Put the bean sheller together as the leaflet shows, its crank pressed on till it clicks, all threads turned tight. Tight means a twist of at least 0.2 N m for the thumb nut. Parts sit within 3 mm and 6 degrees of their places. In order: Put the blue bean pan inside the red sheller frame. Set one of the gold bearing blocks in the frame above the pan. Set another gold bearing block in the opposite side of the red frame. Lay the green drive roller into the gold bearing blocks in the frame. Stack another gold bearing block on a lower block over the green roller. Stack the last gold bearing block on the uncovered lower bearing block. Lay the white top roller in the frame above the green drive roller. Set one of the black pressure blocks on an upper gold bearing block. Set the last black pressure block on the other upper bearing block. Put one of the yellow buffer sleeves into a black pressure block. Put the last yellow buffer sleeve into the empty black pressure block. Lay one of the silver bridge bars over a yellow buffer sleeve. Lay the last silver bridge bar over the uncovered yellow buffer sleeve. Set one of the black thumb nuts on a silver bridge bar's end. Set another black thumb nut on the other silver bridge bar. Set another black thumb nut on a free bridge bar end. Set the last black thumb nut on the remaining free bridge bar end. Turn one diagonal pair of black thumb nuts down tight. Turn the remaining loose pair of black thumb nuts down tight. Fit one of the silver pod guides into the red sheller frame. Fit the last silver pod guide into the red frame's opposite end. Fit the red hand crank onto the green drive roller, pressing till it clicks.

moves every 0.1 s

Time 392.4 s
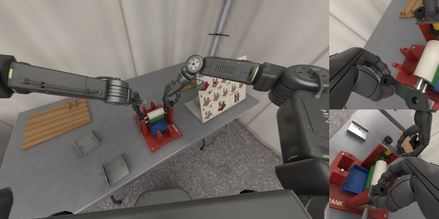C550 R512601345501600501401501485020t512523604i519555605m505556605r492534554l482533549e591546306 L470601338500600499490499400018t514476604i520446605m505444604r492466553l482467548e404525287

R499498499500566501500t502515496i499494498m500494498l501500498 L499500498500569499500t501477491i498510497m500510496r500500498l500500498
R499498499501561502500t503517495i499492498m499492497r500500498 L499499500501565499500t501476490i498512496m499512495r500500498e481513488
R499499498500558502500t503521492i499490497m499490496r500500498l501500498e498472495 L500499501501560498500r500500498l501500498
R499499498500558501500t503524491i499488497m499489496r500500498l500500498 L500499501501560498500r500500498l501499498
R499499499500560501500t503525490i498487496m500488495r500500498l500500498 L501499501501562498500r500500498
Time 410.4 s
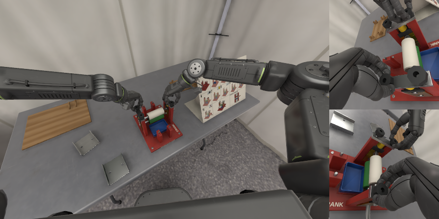C550 R512601346502600501400502508018t514524604i520554605m505555604r492534552l483533547e593544305 L470601337498600498440498420017t513474604i520445605m505443605r491466554l482467549e398529283

R499499499500565502500t502525490m499490496r500500498l500500498 L500498501501556498500t502474489l501500498
R499499499500563502500t501523491i498488496r500500498l500500498e500472494 L500498502501555498500r500500498l501500498
R499499499500564501500t501521492i498489497m500492497r500500498 L500498501501556498500t501476490i498512496m501514495r500500498
R500499500500567501500t502519493i498491497m500493497r499500498l500500498 L501498501500558498500t499480493i498510497m501511496r500500498l500500498
R500498501501571501500t503517494r499501498l500501498 L501498500500561498500t498483494i499508498m501509497r500500498l500500498
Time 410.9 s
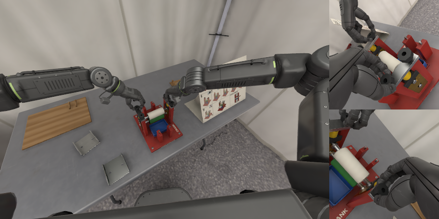C550 R512601345502600498443502582018t512524604i521553605m505556604r492533549l482533545e594534303 L470601338498600500401498484017t515475604i520446605m505445605r492466551l483467546e395541285

R500499501502574501500t504516495i498491497m500492497e459494519 L501499499500563498500t497486495i499507498m500507497r500500498e528522530
R500499500502576500500r500501499e440476519 L502499499500565498500t496489497i499505499m500506498r500500498l500499498e538511532
R501498500502568499500t502510498i499495499m500495499e433464514 L502499499500558499500t498493498i499503499m500504499l500500499e541498531
R501498499502548499500t500502500i500499500m500499500e445466507 L502498499500541499500t500498500i500501500m500501500r500500501l500500501
R501498499501519499500t500499500i500501500m500501500r500499501l500499501 L502498499500515500500t501499500i500499500m500499500e516490510
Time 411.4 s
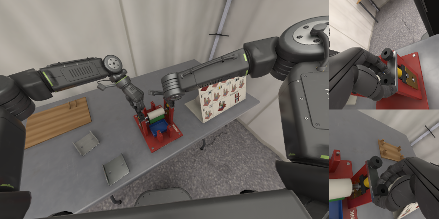C550 R512601345500600500526500597020t511522604i520554605m505556605r492534548l482534544e575526309 L470601338501600500417501556020t516477605i520445605m505444606r492467550l482467545e408546295

R502499499501482499500i500502500m500502500e506489494 L502499499500484501500t500500499i500498500m500498500
R502499499500453499500t501499500i500503500m500502500 L502499499500459501500t499501500i500497500m500497500
R502499498500434500500t500498500i500503500m500503500 L501499499500444501500t499501500i500497500m500497500
R501499498500429500500t499497499i500504500m500503500e551514484 L501499499500439499500t499505500i500495500m500495500r500500501l500500501e470480472
R501499498500430500500t499497499m500501500e544518486 L501499499500441499500t498505500m500497500r500500503
